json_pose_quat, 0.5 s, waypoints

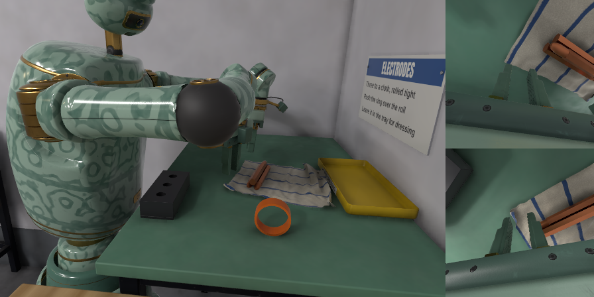R 428 -58 917, -4 5 -100, 54 84 2, 25. L 483 131 918, -8 -4 -100, 2 -100 4, 26. Base. Camera 446 -752 1184, -5 95 -30, 100 6 3
{"right": {"position": [0.428, -0.058, 0.917], "rotation": [0.026, -0.283, -0.959, -0.017], "gripper": 0.025}, "left": {"position": [0.483, 0.131, 0.918], "rotation": [0.019, 0.999, 0.012, -0.041], "gripper": 0.026}, "base": [0.000, 0.000, 0.000]}

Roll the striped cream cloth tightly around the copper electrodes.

{"right": {"position": [0.423, -0.052, 0.903], "rotation": [0.020, -0.137, -0.990, -0.005], "gripper": 0.026}, "left": {"position": [0.469, 0.114, 0.903], "rotation": [-0.006, 0.991, -0.135, -0.016]}}
